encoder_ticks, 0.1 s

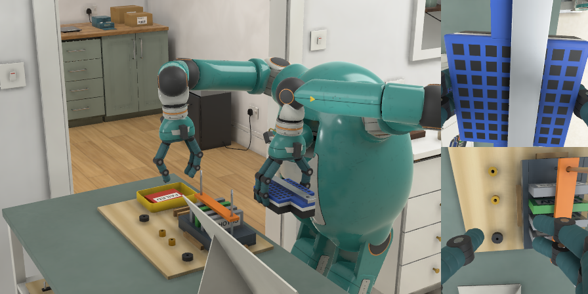R joints 105 27 -67 67 98 -101 -116, 500 15 198, -6 0 -100, -100 1 6, 46, tips 0 -38 146, 12 25 147, -12 25 147. L joints 104 89 -78 125 107 -86 57, 370 269 202, 6 -1 -100, -100 2 -6, 95, tips 0 58 146, 12 -54 147, -12 -54 147. Torso joints 478. Base. Camera 1219 1401 797, -49 -81 -32, -86 52 0
3245,2356,1284,2813,3159,903,728,46,0,-38,146,12,25,147,-12,25,147,3228,3063,1163,3471,3270,1070,2693,95,0,58,146,12,-54,147,-12,-54,147,478,0,0,2048

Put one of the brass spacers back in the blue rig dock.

3242,2338,1257,2737,3155,921,665,31,0,-25,146,12,21,147,-12,21,147,3228,3064,1163,3470,3271,1069,2693,81,0,45,147,12,-45,147,-12,-44,147,478,0,0,2048
